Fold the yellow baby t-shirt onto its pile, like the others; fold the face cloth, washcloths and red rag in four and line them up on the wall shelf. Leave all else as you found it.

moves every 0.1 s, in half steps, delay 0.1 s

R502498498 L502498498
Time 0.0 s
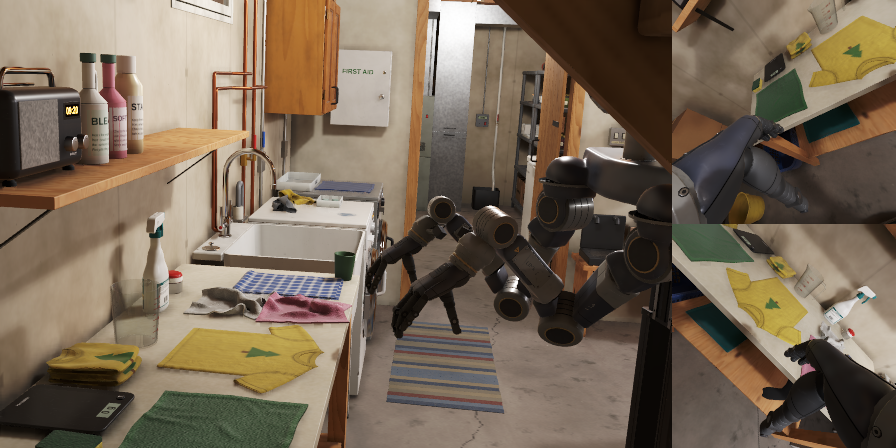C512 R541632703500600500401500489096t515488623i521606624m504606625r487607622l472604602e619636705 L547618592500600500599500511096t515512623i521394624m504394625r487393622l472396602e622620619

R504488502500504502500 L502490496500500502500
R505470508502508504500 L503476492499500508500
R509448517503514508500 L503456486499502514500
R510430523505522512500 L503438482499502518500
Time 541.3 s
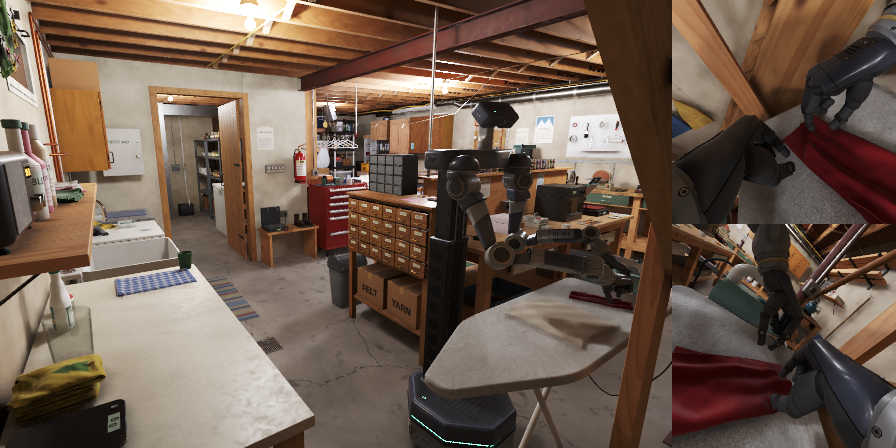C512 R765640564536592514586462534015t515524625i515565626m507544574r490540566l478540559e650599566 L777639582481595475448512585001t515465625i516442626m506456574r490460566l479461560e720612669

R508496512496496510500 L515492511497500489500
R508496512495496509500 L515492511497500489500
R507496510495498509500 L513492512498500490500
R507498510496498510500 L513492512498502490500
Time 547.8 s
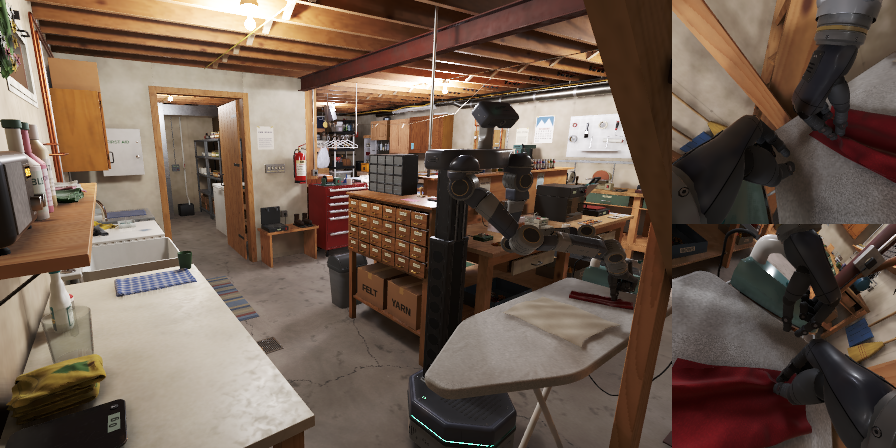C512 R772643572502600501588497547000t515539626i517552626m506545563r490542556l478542551e673583565 L788636588503596471453527584001t515465625i516442626m506456574r490460566l479461560e714613668

R490478496505500488500
R490478496507500490500
R490478493507500490500e478508488
R487482491507502487500e474512487
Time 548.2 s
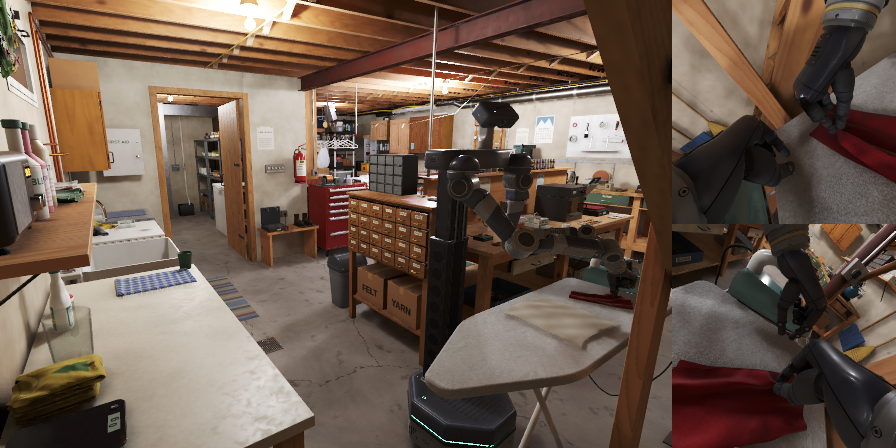C512 R770639571509599505588490547000t515539626i517552626m506545563r490543556l478542551e668586563 L788636588503596471453527584001t515465625i516442626m506456574r490460566l479461560e714613668

R484486488507502487500
R484486488507502487500
R482486487507502487500
R482486487508502488500
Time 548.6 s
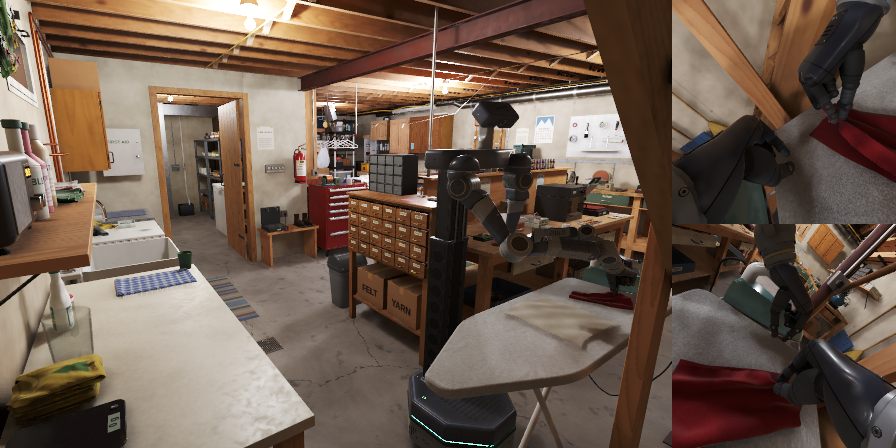C512 R768636569519598510587479545000t515539626i517552626m506545563r490543556l478542551e661590561 L788636588503596471453527584001t515465625i516442626m506456574r490460566l479461560e714613668

R484486485508502488500
R485486486507502487500
R484488485507504487500
R481494485505504488500
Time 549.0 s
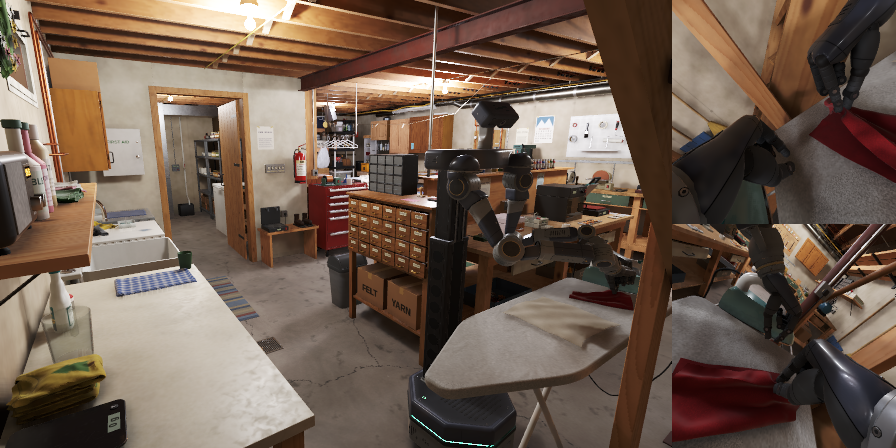C512 R766633566527595514585470543000t515539626i517552626m506545563r490543556l478542551e655594561 L788636588503596471453527584001t515465625i516442626m506456574r490460566l479461560e714613668

R481498485504502490500
R482500484504502490500
R482502484505502491500
R481502485505502491500
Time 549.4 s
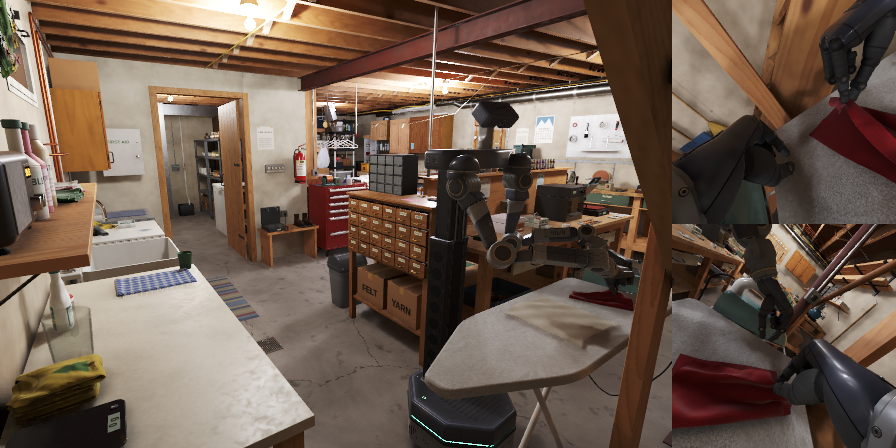C512 R762632562536592517583460539000t515539626i517552626m506545563r490543556l478542551e650597563 L788636588503596471453527584001t515465625i516442626m506456574r490460566l479461560e714613668

R482500487505504491500
R487500491504502493500
R491500495
R494500497
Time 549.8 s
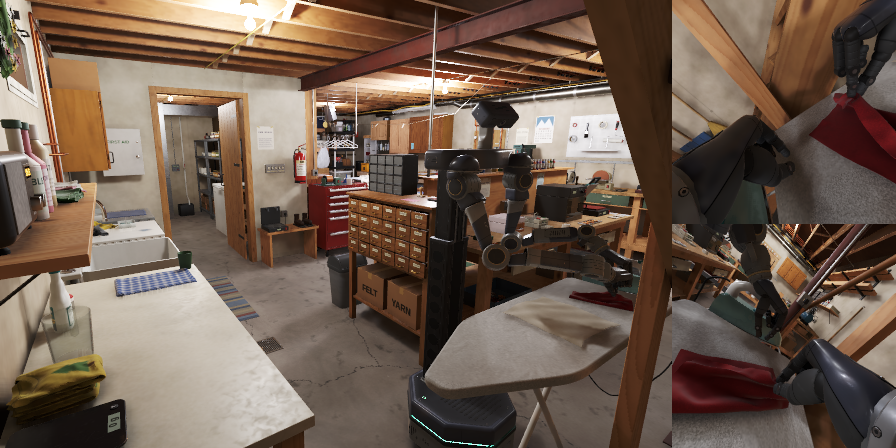C512 R760632559542589519581454536000t515538626i517552626m506545563r490543556l478542551e647600565 L788636588503596471453527584001t515465625i516442626m506456574r490460566l479461560e714613668

hold
hold
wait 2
R500498503500500497500
R503500506501500496500
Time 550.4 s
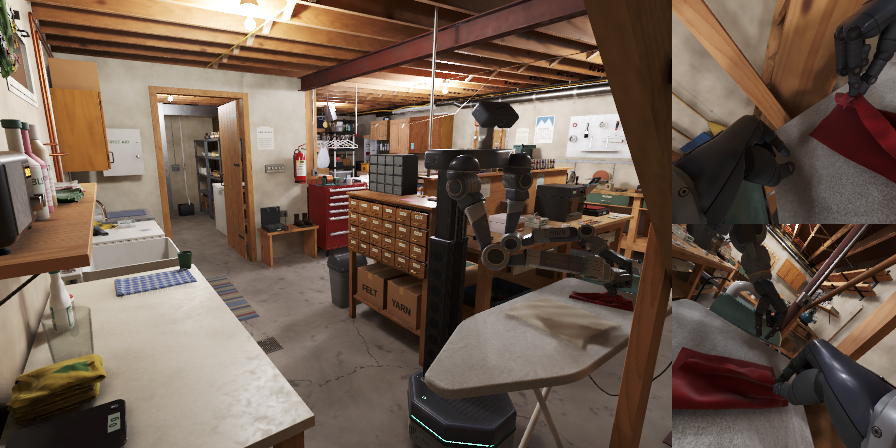C512 R759632559542589519581454536000t515538626i517552626m506545563r490543556l478542551e646600565 L788636588503596471453527584001t515465625i516442626m506456574r490460566l479461560e714613668

R506502511501500496500
R508502512501500496500
R509502514503502494500
R509502514503502494500
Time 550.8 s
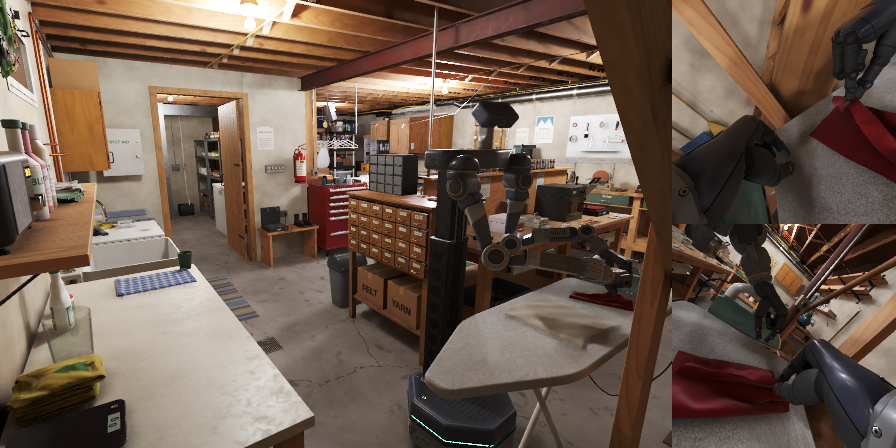C512 R761633561545587520579450535000t515538626i517552626m506545563r490543556l478542551e647600566 L788636588503596471453527584001t515465625i516442626m506456574r490460566l479461560e714613668

R508502512503500494500
R508502512501500493500
R509504514501500493500
R508504512
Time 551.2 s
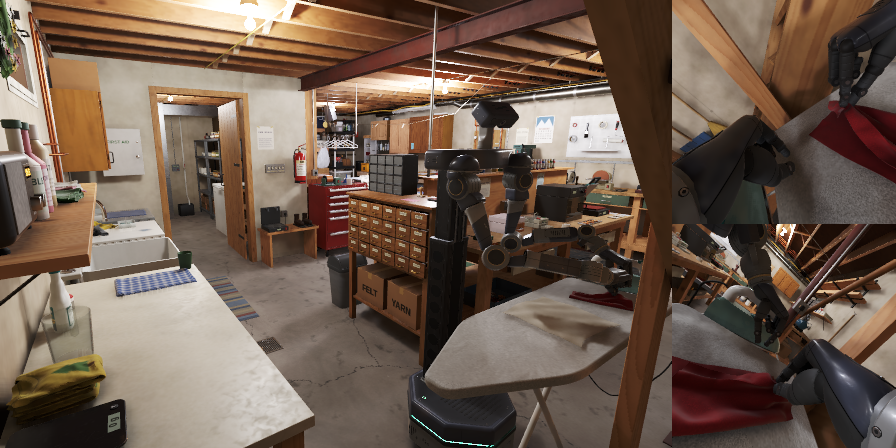C512 R764634564549584521577446534000t515538626i517552626m506545563r490543556l478542551e648601568 L788636588503596471453527584001t515465625i516442626m506456574r490460566l479461560e714613668

R508506512501500496500
R508506512
R506508511503500497500
R505508510
